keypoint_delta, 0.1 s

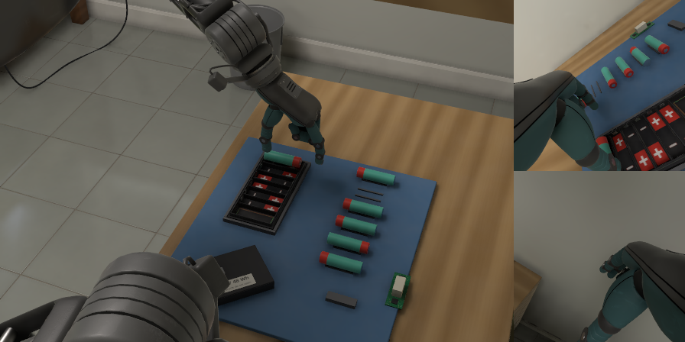R 35 521 210, 0 100 0, 93 0 -36, 96, tips 15 -12 123, 21 106 124, 4 106 125, -13 107 122. L 54 763 923, 0 100 0, -93 0 36, 53, tips 15 -1 125, 14 -93 126, 6 -44 74, -10 -40 66. Camera 830, -1 66 75, 100 1 0

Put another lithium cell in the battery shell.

R500500500 L523497452496499502504500499t500501500i500499500m500500501r500500500
